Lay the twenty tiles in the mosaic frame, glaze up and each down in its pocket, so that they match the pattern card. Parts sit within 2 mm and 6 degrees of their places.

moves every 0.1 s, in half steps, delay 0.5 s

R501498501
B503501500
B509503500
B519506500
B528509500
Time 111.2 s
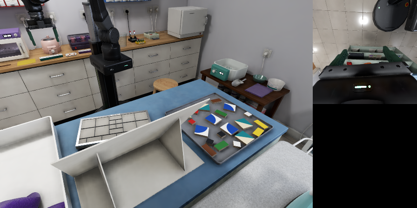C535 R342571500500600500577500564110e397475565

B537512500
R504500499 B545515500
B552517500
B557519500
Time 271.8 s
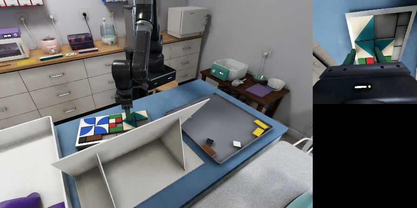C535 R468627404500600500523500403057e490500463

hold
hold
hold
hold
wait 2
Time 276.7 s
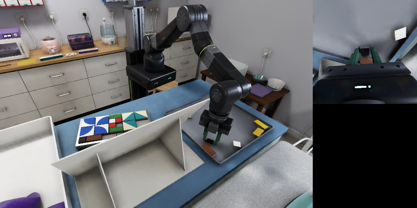C535 R557631370500600500585500447037e537528449

hold
hold
R499498501
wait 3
R500486503500500500490
R499474504
R496458510500496500500
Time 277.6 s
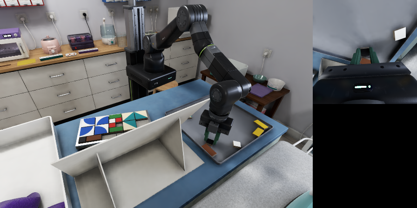C535 R557631370500600500585500447027e537528449

R490450521500492500500
R475458543500486500500
R460478566500478500500
R445492578500474500500
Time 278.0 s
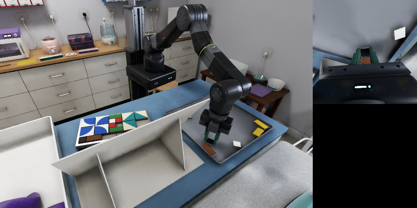C535 R557629370500600500585500447027e537528449

R435496579500472500500
R424498573500472500500
R415498565501470501500
R407498548501470501500
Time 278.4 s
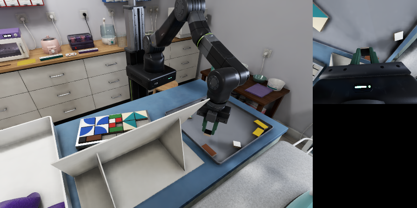C535 R553621376500600500589500454026e535519454

R400498529501472501500
R397498508500472500500
R394498491500472500500
R397500474500472500500
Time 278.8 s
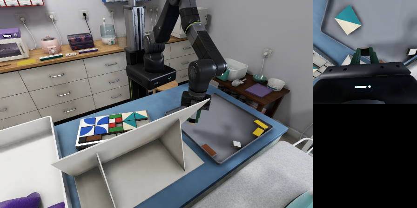C535 R538621392500600500597500474026e527506463

R403504463499472501500
R415512457500472503500
R427514459500474503500
R451512469499482501500
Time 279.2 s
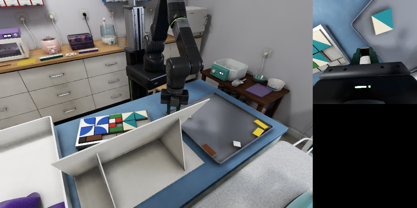C535 R517621396500600500600500495026e517500465

R473506484497490500500
hold
R499498501
R500498503500500500500
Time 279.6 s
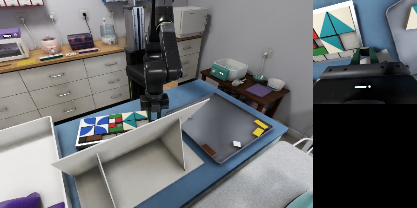C535 R497623388500600501599500516026e506503459

hold
R501498501500500500507
R501502501
R503508503
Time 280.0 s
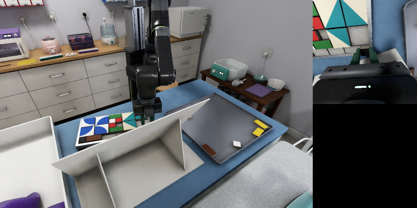C535 R492624384500600500597500523026e503507456

R501512504
R500512503
R500510503
R500506503
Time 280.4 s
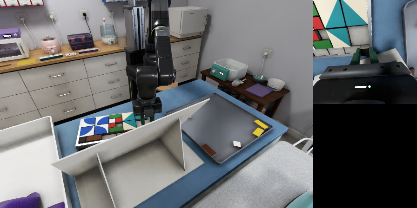C535 R492625384500600500597500523026e503507455

hold
hold
hold
R500498503500500500510
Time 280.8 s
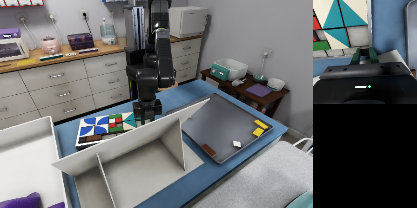C535 R492627384500600500597500523027e503508454

R500498503500500500505
hold
hold
hold
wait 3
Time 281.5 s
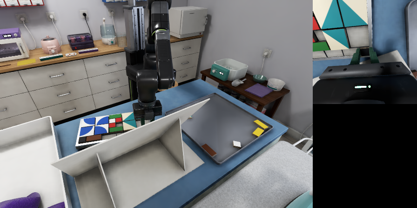C535 R492628384500600500597500523027e503509454

R501492501
R503482503
R512472513
R528468523500498500500
R554476536500496500500
R578488544500496500500
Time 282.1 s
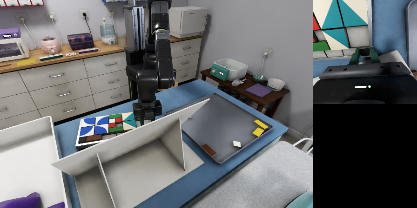C535 R492628384500600500597500523032e503509454

R595496542500496500500
R603498535500494500500
R606498529
R607498525500496500500
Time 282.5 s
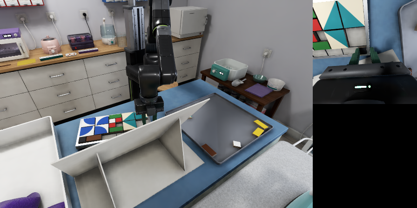C535 R495623386500600500597500524032e504505457

R610500519500494500500
R610500514501494499500
R609498512500494497500
R609496509
